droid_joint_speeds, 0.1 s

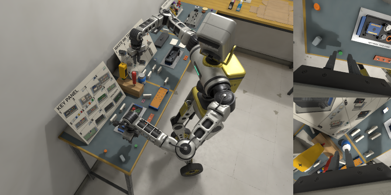R joints 106 67 -100 112 -83 92 -75, 399 -300 1052, 0 0 -100, -87 -50 0, 18. L joints 69 39 -73 87 74 -92 10, 494 200 931, 0 0 -100, -59 -81 0, 33. Torso joints 461. Base. Camera 519 721 1960, -12 -61 -78, -99 16 2

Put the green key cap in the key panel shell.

[0.00, 0.00, 0.00, 0.00, 0.00, 0.00, 0.00, 0.83, 0.00, 0.02, 0.00, 0.01, 0.00, 0.00, -0.01, 0.70, 0.000, 0.000, 0.000, 0.00]
